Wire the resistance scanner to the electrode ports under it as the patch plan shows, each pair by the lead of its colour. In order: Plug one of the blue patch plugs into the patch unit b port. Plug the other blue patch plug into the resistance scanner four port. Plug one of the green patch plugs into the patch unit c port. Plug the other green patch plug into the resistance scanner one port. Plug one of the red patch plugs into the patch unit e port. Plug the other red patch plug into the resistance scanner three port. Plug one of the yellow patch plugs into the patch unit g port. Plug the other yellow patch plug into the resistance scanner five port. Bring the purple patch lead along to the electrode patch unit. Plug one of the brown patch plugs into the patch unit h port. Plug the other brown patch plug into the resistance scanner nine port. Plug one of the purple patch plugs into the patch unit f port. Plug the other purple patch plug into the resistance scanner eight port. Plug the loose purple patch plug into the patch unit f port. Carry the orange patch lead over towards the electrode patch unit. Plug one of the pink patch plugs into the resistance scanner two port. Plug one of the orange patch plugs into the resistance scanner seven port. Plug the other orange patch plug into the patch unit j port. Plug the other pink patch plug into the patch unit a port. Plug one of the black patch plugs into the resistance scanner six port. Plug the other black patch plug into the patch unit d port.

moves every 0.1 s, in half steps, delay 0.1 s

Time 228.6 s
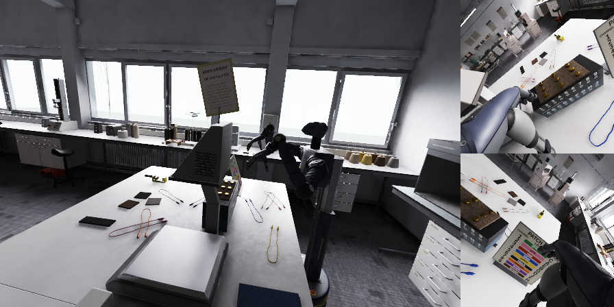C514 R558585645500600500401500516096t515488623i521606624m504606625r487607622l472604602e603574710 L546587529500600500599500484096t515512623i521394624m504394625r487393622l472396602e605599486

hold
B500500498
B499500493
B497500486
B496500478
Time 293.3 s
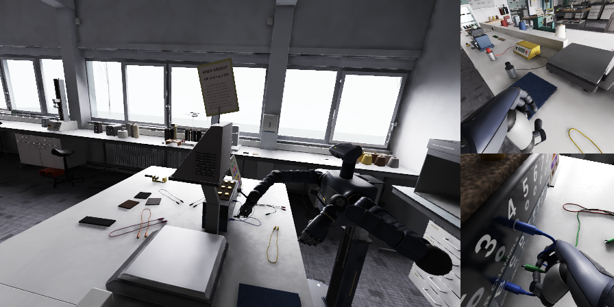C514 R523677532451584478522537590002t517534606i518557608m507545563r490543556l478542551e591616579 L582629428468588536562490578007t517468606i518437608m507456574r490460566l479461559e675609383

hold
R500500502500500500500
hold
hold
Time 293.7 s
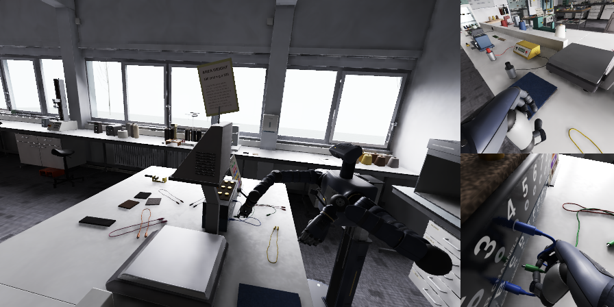C514 R523677532451584478522537590002t517534606i518557608m507545563r490543556l478542551e591616579 L582629427468588536562490578007t517468606i518437608m507456574r490460566l479461559e675609383

hold
hold
hold
hold
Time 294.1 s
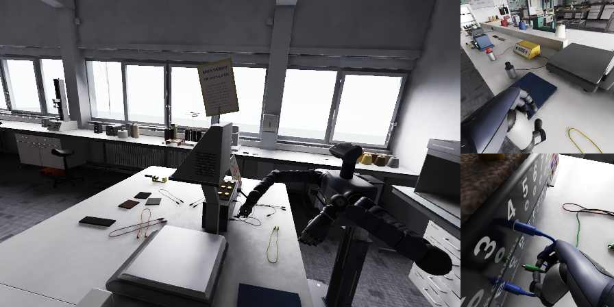C514 R522677532450584478522537590002t517534606i518557608m507545563r490543556l478542551e591616579 L582629428468588536562490578007t517468606i518437608m507456574r490460566l479461559e675609383

hold
hold
hold
hold
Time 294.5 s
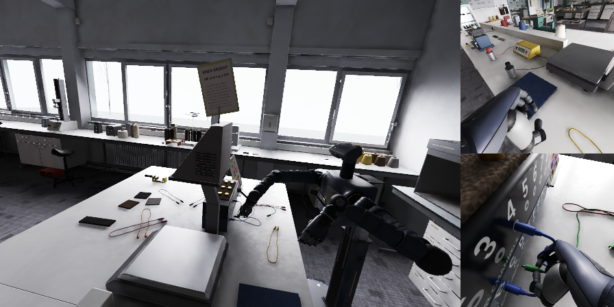C514 R522677532450584478522537590002t517534606i518557609m507545563r490543556l478542551e591616579 L582629428468588536562490578007t517468606i518437608m507456574r490460566l479461559e675609383

R494498500500504498500
R490498500500506498500
R488498500
R488500502
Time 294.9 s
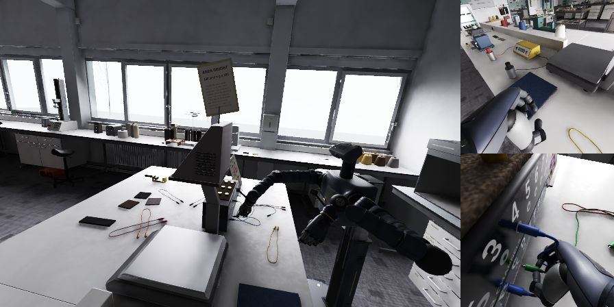C514 R521676532451584479525537589002t517534606i518557609m507545563r490543556l478542551e591616577 L582629428468588536562490578007t517468606i518437608m507456574r490460566l479461559e675609383

R490500504
R492500504
hold
R498500500
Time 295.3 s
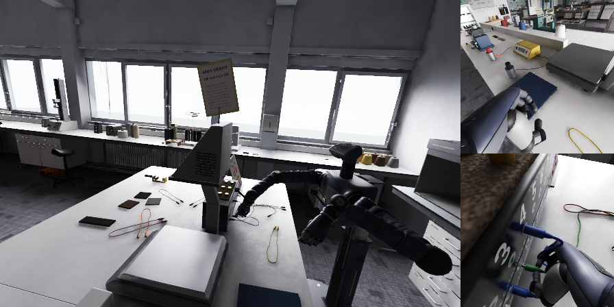C514 R519676533451584479525537589002t517534606i518557609m507545563r490543556l478542551e591616575 L582629428468588536562490578007t517468606i518437608m507456574r490460566l479461559e675609383

hold
Ri501494497
hold
Rt501506498m500500501r499500501
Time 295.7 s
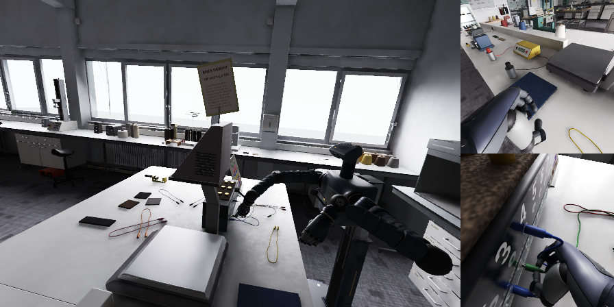C514 R519676532450584479525537590002t517534606i518557608m507545563r490543556l478542551e591617575 L582629427468588536562490578007t517468606i518437608m507456574r490460566l479461559e675609383

R496500502t501510495i502490494l500500501
R492500502t502514492i503486491
R490500502t503517491i504484490
R488500504t503519489i504482488m500500499r500500499l500500499
